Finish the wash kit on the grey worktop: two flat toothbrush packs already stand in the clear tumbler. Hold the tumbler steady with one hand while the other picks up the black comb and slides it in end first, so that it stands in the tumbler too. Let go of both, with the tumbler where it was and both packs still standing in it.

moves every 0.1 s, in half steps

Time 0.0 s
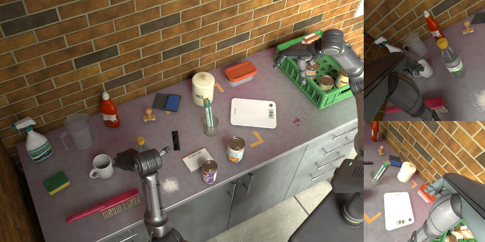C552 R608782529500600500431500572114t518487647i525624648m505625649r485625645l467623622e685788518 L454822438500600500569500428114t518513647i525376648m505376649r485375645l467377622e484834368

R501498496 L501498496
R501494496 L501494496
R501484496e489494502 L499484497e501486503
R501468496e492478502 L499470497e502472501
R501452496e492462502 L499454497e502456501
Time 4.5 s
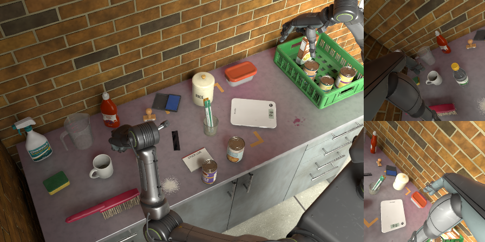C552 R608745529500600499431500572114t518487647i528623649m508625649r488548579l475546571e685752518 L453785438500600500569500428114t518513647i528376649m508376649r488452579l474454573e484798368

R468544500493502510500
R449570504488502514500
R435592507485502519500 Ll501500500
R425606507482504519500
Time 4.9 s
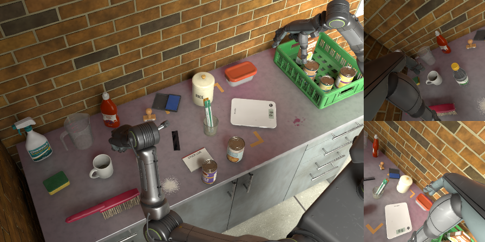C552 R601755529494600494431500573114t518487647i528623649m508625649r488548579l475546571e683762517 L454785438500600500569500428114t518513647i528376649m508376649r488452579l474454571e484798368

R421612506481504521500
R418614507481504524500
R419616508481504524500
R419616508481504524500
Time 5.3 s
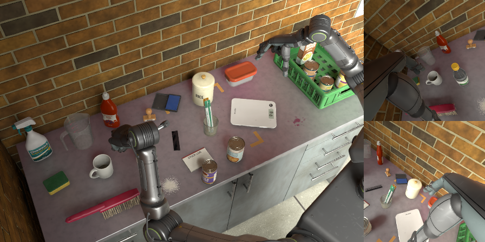C552 R587774531481597483433500574114t518487647i528623649m508625649r488548579l475546571e677781514 L453785438500600500569500428114t518513647i528376649m508376649r488452579l475454571e484798368

R421616506481504524500
R419616508481504524500
R418616507483506522500
R418616507483506522500
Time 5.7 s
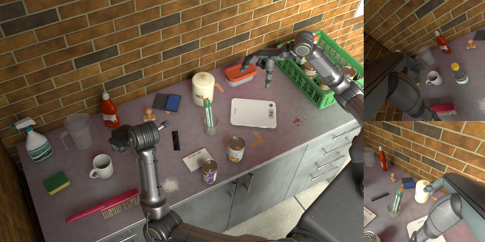C552 R573793532469591473434500575114t518487647i528623649m508625649r488548579l475546571e670799506 L453785438500600500569500428114t518513647i528376649m508376649r488452579l475454571e484798368

R418618507483506522500
R419616508483504522500
R425608507484504523500
R438590506488504518500
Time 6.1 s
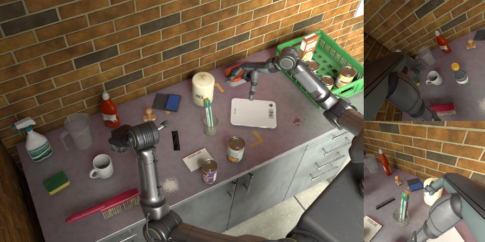C552 R561810533459584465436501576114t518487647i528623649m508625649r488548579l475546571e662814497 L453785438500600500569500428114t518513647i528376649m508376649r488452579l475454571e484798368

R454566503491504513500
R474538499
R489516498
R498502499501502503500
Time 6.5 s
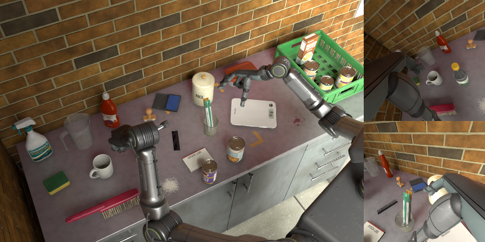C552 R553821534453579461437500577114t518487647i528623649m508625649r488548579l475546571e658819492 L453786438500600500569500428114t518513647i528376649m508376649r488452579l475454571e484798368

hold
hold
R496512495495500507500t500501500i500499500m500499500
R490532493491500513500t500504501i500496500m500496500
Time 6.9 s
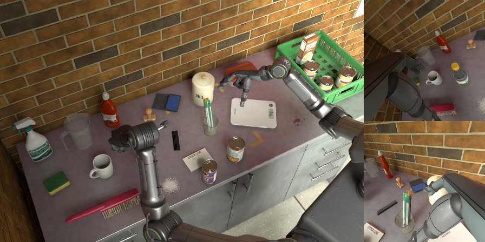C552 R553821534452578461437500578114t518488647i528621649m508624649r488548579l475546571e658819492 L453785437500600500569500428114t518513647i528376649m508376649r488452579l475454571e484798368

R483558489483500522500t500507501i500496500m500493500
R479578485475500529500t500508501i500500499m500495500
R478590483473500532500i501503498m500495500
R477590484472500534500t500504500i501505498m500495500
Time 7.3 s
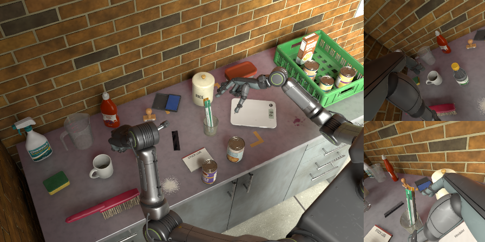C552 R549832532442566452436500577101t518496648i528613652m508618649r488548579l475546571e660826486 L453785437500600500569500428114t518513647i528376649m508376649r488452579l475454571e484798368

R480578486477502530500i501505498
R483560489481502524500t500501500i500505498
R491536492t500502500i500508498m500498500
Rt500513501i500503499m500494500r500500498l500500498
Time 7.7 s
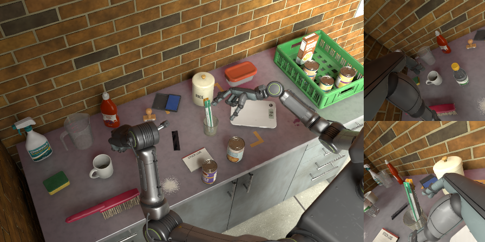C552 R546842530433551445437500577097t518499648i528614651m508613649r488548579l475546571e659830480 L453785438500600500569500428114t518513647i528376649m508376649r488452579l475454571e484798368

Rt500499500i500506498m499500500r500499500l500500499
Ri500502498m500502500r500500501
Ri501504498r500500501l500500501
Ri501504498
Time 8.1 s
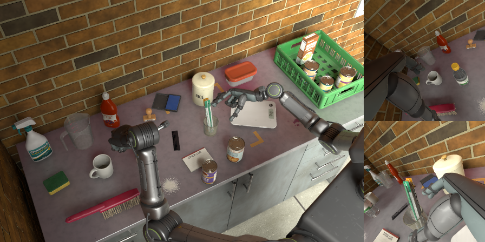C552 R545843530433550445437500578097t518498648i528612652m507613649r488548579l474546571e658831479 L453785438500600500569500428114t518513647i528376649m508376649r488452579l475454571e484798368

Ri501505498
Ri500505498
R502496494t500507501i500506499m500496500r500500499l501500499
Rt500520501i500499500m500490500r500500497l501501497
Rt501532499i499491501m500485499r500500496
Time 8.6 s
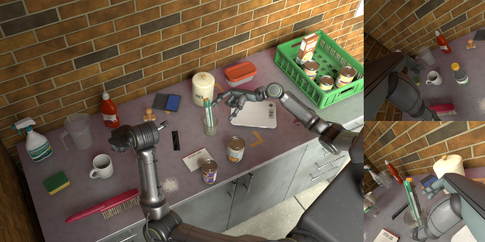C552 R545843529433550445437500578088t518506649i528615651m507609649r488548577l475547570e659831479 L453785438500600500569500428114t518513647i528376649m508376649r488452579l475454571e484798368

Rt500492499i500506498m500505500r500500501l500500501
Ri501507497
Ri501505497
R501496498i500498499
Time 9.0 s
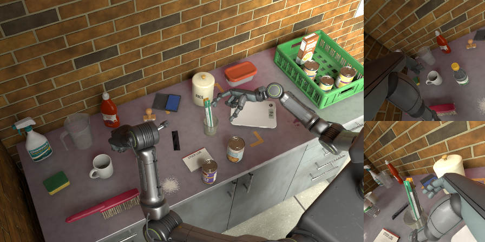C552 R545843529433550445437500578098t518499648i528616649m507613649r488548578l475547571e659831479 L453785438500600500569500428114t518513647i528376649m508376649r488452579l475454571e484798368

R495502494t500501499i500495500m500497500
R485514487t500503500i500494500m500495500
R473526479t500504500i500494500m500495500
R464536475t500505500i500494500m500496500
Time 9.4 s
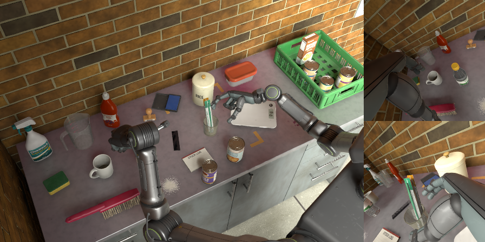C552 R543846528433550445437500577089t518502648i528609649m507608649r488548578l475547571e657832478 L453785438500600500569500428114t518513647i528376649m508376649r488452579l475454571e484798368

R459540472t500509501i500496501m500496500r500500499
R459542472t499500500i500498500m500499500r500500501
R459540472t500501500i500499500m500499500r500500501
R464536475t500511500i500494500m500494500r500500498l500500498
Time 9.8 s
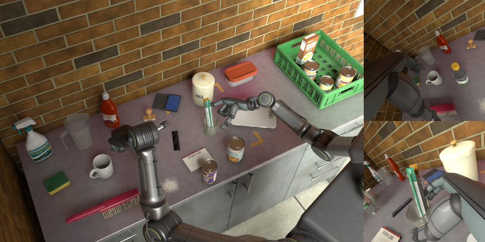C552 R536853523433550445437500577081t518506648i528605649m507606649r488548579l475547571e650834473 L453786437500600500569500428114t518513647i528376649m508376649r488452579l475454571e484798368

R472528481t500499500i500501500m501500500r499500500l500500501
Rt500497500i500502500m500502500l500500501
Ri500503500r500500501
Rt500498499
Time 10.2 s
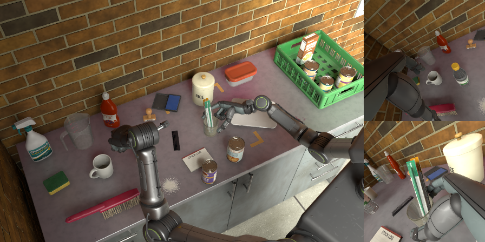C552 R533856522433550445437500578082t518507649i528606649m508606649r488548579l474547571e647835471 L453786437500600500569500428114t518513647i528376649m508376649r488452579l475454571e484798368

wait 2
Rt500502500i500499500m500498500
Rt500505500i500496500m500495500
Rt500506500m500495500
Rt500505500i500496500m500495500
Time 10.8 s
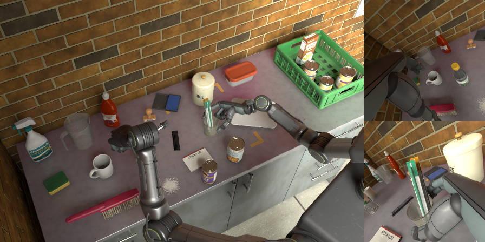C552 R533856522433550445437500578073t518511648i528602649m507601649r488548579l474547571e647835471 L453786437500600500569500428114t518513647i528376649m508376649r488452579l475454571e484798368

Rt500505500i500496500m500495500
Rt500505500i500496500m500495500
Rt500504500i500496500m500495500
Rt500499500i500495500m500499500
Ri500501500
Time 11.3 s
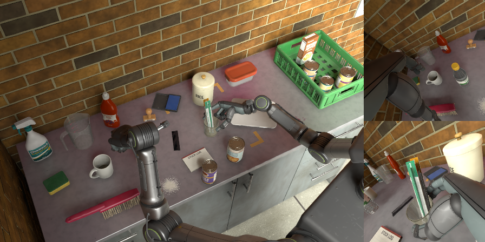C552 R533856522433550445437500578065t518514648i528598649m507597649r488548579l474547571e647835471 L453786437500600500569500428114t518513647i528376649m508376649r488452579l475454571e484798368

Rt500509500i500498500m500496499r500500499l501500499
Rt501519498i499494499m500492498r500500496l501500497
Rt501524497i499489499m500489498
Ri499489499m500488498r500500496l501501497
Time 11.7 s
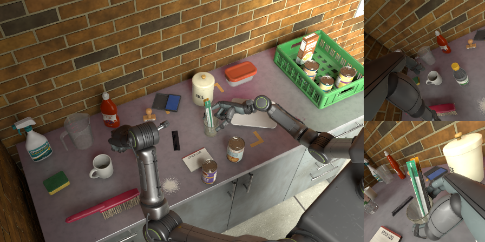C552 R533856522433550445437500578062t518517648i528597649m507596649r488548576l475547568e647835471 L453785437500600500569500428114t518513647i528376649m508376649r488452579l475454571e484798368

Rt501523497i499487499m500487498r500500497l501501497
Rr500500497l501501497
Ri499488499r500500497l500500497
Rr500501497l500500497
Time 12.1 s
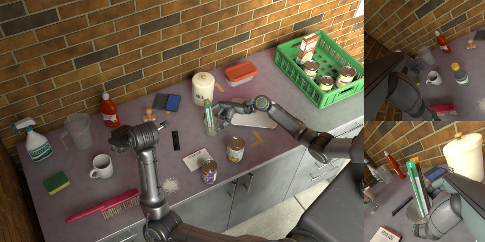C552 R533856522433550445437500578062t518516648i528596649m507595649r488548572l475548565e647835471 L453785437500600500569500428114t518513647i528376649m508376649r488452579l475454571e484798368

Rr500501497
Rr500501497l500501498
R502490497 L508502498506500495500i500502501
R502474497r499501498l500501498 L520508499513502485500t500493502i500505502m500503501r500500499l500500499
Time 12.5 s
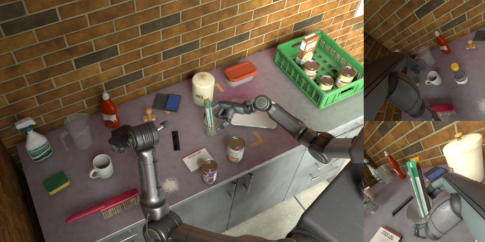C552 R533855522433550445437500578062t518516648i528596649m507595649r489549568l474549562e647835471 L454786438501600501569500428114t518513647i528377649m508376649r488452579l475454571e483798368

R501452496 L536518500525502471500t500499500i500502500m500501500r500499500
R500428493 L554526503535504456500t500496501i500503501m500503500
R497410479499494502500t502524496r500502499l500501500 L568534503544504446500t500501500i500497499m500501500
R494398455499488502500 L575540503549506439500m500501500
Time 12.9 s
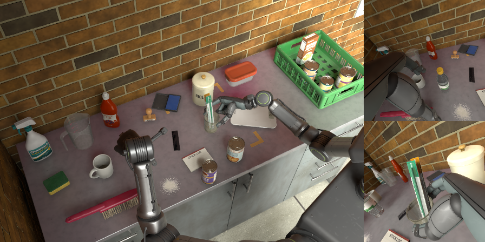C552 R533844520433550444436500577062t517516648i528596649m507595649r488550567l474550561e648835473 L463790440524595520567498426112t518510648i528381650m508378649r488452579l475454571e482803358

R491398428499480502500 L580544504551506436500
R488402407500474500500 L582546508552506434500
R487410394500470500500 L582548508553504432500r500501500
R486412389500466500500 L584548509553504432500
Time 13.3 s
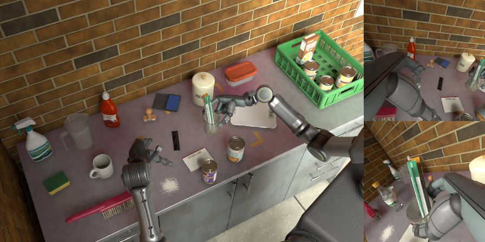C552 R531829505442550436426500567062t518516648i528596649m507595649r488551567l474550561e646834473 L478797442556571542564496423112t518510648i528381650m508379649r488452579l475454570e486815342

R485414388500466500500 L585550510553504432500
R486414386499466502500 L587552511553506432500
R486414386499466502500 L586554513553504432500
R486414386500466500500 L586554513553504432500
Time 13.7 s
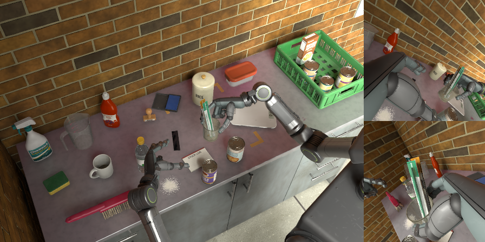C552 R529815486454550426415500553062t518516648i528596649m507595649r488551567l474550561e639833472 L493804445577531555559496419112t518510648i528381650m508379649r488453579l475454570e501831332

R485414388500466500500 L588552514552504434500
R486418389500466500500 L586552515551504436500
R486422396499468502500 L579546515546502444500
R487432409499472502500 L564538512536502454500
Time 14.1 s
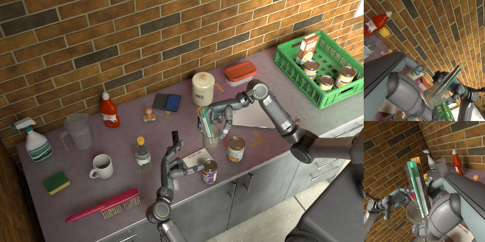C552 R527803469468550419407500537062t518516648i528596649m507595649r488551567l474550561e627831469 L506810448582487556556499417112t518510648i528381650m508379649r488453579l475454570e525845332

R490444426499478502500 L545526509526500469500
R492458444500484500500 L525514505514500483500
R497472462500488500500 L512504501
R497482479
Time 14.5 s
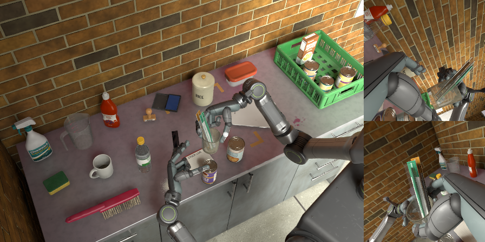C552 R526796460475550417404500528062t518516648i528596649m507595649r488551567l474550561e619829467 L510812448580474554556500417112t518510648i528381650m508379649r488453579l475454570e536849334

hold
hold
R504498498
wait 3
R503498499 L504498498
